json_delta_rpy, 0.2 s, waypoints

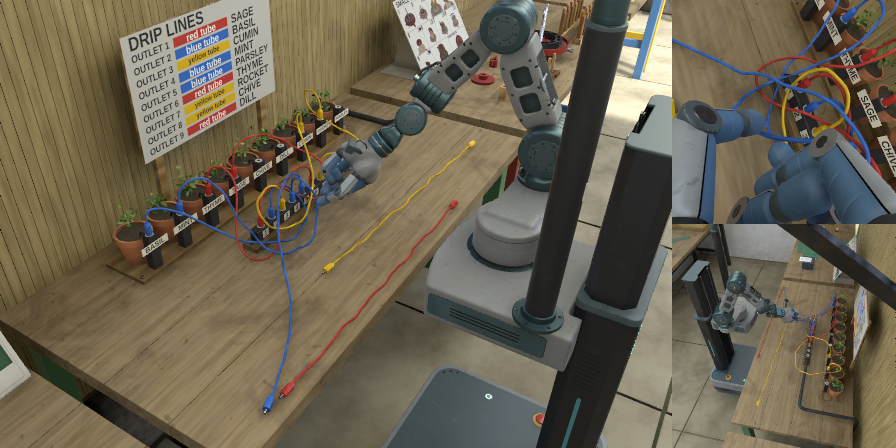R 486 40 128, 57 51 -65, 60 -79 -10, 12, tips 0 -36 157, -17 0 122, 0 -5 144, 23 0 94. Base. Camera -217 1057 916, 45 -68 -58, -84 -54 -1

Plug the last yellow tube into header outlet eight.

{"arm": {"position": {"x": -8.8, "y": 25.2, "z": 0.1}, "rotation": {"roll": -0.3, "pitch": 5.7, "yaw": 14.2}, "grip": 0.06, "thumb": {"thumb_x": 0.0, "thumb_y": -0.4, "thumb_z": 0.4}, "index": {"index_x": -6.2, "index_y": 0.0, "index_z": -9.7}, "middle": {"middle_x": 0.0, "middle_y": -2.7, "middle_z": -2.2}, "ring": {"ring_x": 1.0, "ring_y": 0.0, "ring_z": 4.6}}, "base": {"forward": 0.1, "left": 0.0, "turn_left": 0.0}}
